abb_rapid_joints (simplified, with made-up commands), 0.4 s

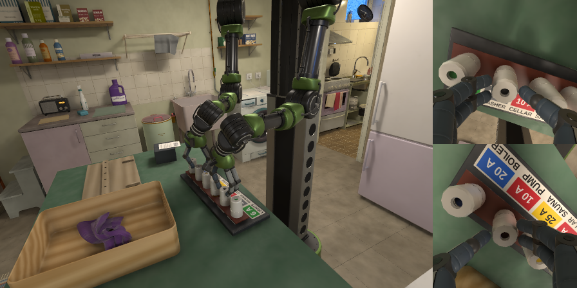R joints -35 6 89 -39 -92 -95, 471 -32 99, -1 1 -100, -61 79 1, 34, tips 0 -27 145, 12 23 146, -12 25 146. L joints 2 5 90 39 -93 96, 501 170 98, -1 1 -100, 9 -100 -1, 35, tips 0 27 145, 12 -25 146, -12 -25 146. Torso joints 817. Base. Camera 902 686 529, -55 -74 -38, -78 62 -7
T_ROB_R: MoveAbsJ [-35.0,6.4,88.8,-39.4,-92.4,-95.1], v10, fine, tool0;
T_ROB_R: g_MoveTo 34.4;
T_ROB_R: Set_thumb [0.0,-27.5,144.6];
T_ROB_R: Set_index [11.5,23.4,145.9];
T_ROB_R: Set_middle [-11.5,24.7,146.0];
T_ROB_L: MoveAbsJ [2.4,4.9,90.3,39.4,-92.5,95.5], v10, fine, tool0;
T_ROB_L: g_MoveTo 34.9;
T_ROB_L: Set_thumb [0.0,27.1,144.8];
T_ROB_L: Set_index [11.5,-25.0,146.2];
T_ROB_L: Set_middle [-11.5,-24.6,145.9];
Set_torso [817.4];
Set_base [0.0,0.0,0.0];

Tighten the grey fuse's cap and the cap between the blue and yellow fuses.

T_ROB_R: MoveAbsJ [-29.6,-2.3,98.4,-17.7,-59.8,-151.6], v300, fine, tool0;
T_ROB_R: g_MoveTo 36.7;
T_ROB_R: Set_thumb [0.0,-28.6,145.7];
T_ROB_R: Set_index [11.5,26.0,145.9];
T_ROB_R: Set_middle [-11.5,25.8,146.0];
T_ROB_L: MoveAbsJ [-3.1,-3.5,99.6,17.6,-60.4,151.8], v300, fine, tool0;
T_ROB_L: g_MoveTo 37.9;
T_ROB_L: Set_thumb [0.0,28.4,145.4];
T_ROB_L: Set_index [11.5,-26.4,146.2];
T_ROB_L: Set_middle [-11.5,-25.9,145.9];
Set_base [0.1,0.0,0.0];
